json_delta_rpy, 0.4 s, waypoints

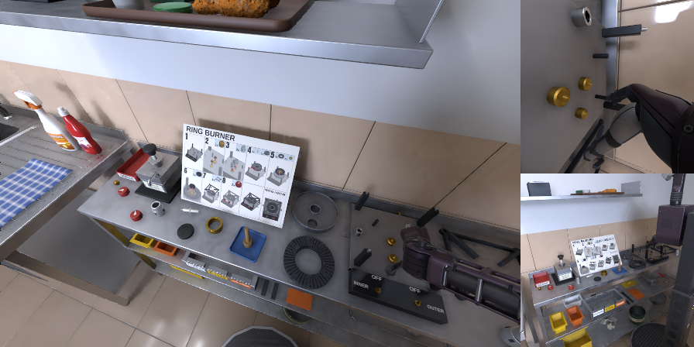R 403 -455 82, -1 -70 -72, 100 1 -2, 81, tips 13 -10 103, 20 88 105, 5 89 105, -9 34 55, -18 32 50. Base. Camera 129 1 681, 67 4 -74, 5 -100 0

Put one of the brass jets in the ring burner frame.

{"arm": {"position": {"x": 0.5, "y": -1.1, "z": 35.7}, "rotation": {"roll": 4.2, "pitch": 15.0, "yaw": 10.7}, "grip": 0.91, "thumb": {"thumb_x": -0.7, "thumb_y": 9.5, "thumb_z": 2.6}, "index": {"index_x": 0.0, "index_y": -4.8, "index_z": 1.6}, "middle": {"middle_x": 0.0, "middle_y": -4.4, "middle_z": 1.0}, "ring": {"ring_x": -0.1, "ring_y": 0.3, "ring_z": -0.2}, "little": {"little_x": 0.3, "little_y": 0.1, "little_z": 0.1}}}
